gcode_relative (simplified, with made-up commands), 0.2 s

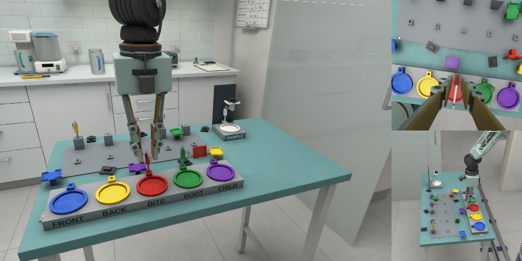R 411 -435 102, 1 0 -100, -1 -100 0, 26. Base. Camera -153 -353 411, 85 -33 -41, -35 -94 2

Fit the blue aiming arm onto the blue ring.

G91 G1 X6.6 Y-2.9 Z30.8 A0.0 B0.0 C0.0 S30.0
